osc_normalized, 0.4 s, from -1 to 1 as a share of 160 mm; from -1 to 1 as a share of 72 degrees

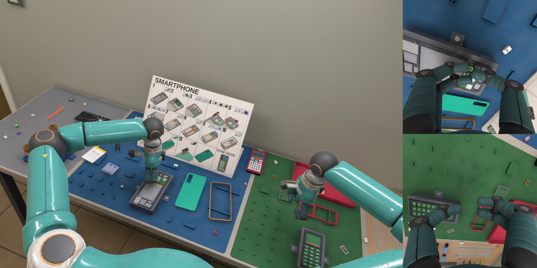R 451 -334 110, 13 3 -99, 98 13 14, 23, tips 0 -21 130, 12 19 130, -12 19 130. L 533 153 37, 0 1 -100, 100 9 0, 0, tips 0 10 130, 12 -9 132, -12 -3 129. Base. Camera -171 -46 881, 76 5 -65, 14 -99 9

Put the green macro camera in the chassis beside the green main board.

[0.000, 0.000, 0.000, 0.000, 0.000, 0.000, 0.62, 0.000, 0.000, 0.000, 0.000, 0.000, 0.000, 0.000, 0.000, 0.000, -0.003, 0.006, -0.027, 0.004, -0.006, -0.007, 1.00, 0.000, 0.000, 0.000, 0.000, 0.000, 0.000, 0.000, 0.000, 0.000, 0.000, 0.000, 0.000]
